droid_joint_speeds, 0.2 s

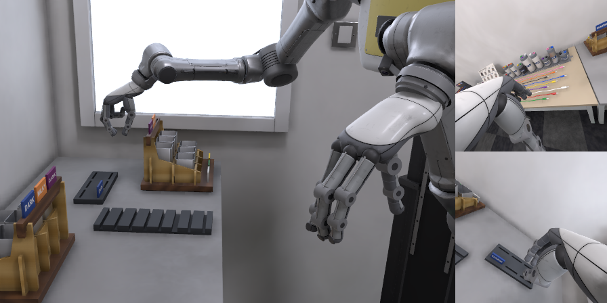R joints -17 48 17 99 35 -57 26, 417 -712 185, 2 -1 -100, 86 -51 2, 14, tips 16 35 134, 25 66 135, 7 66 135, -11 43 71. L joints 7 -2 -17 144 -12 -115 10, 445 199 322, 0 0 -100, -100 0 0, 104, tips 9 10 133, 25 -112 135, 6 -113 135, -11 -113 131. Torso joints 873. Base. Camera 852 541 560, -51 -80 -31, -85 53 4

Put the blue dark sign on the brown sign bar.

[0.47, -0.23, -0.39, -0.44, -0.36, 0.12, 0.05, 0.86, 0.000, 0.000, 0.000, 0.000, 0.000, 0.000, 0.000, 0.000, 0.000, 0.000, 0.000, 0.000, 0.00, 0.00, 0.00, 0.00, 0.00, 0.00, 0.00, 0.00, 0.000, 0.000, 0.000, 0.000, 0.000, 0.000, 0.000, 0.000, 0.000, 0.000, 0.000, 0.000, 0.000, 0.000, 0.000, 0.00]
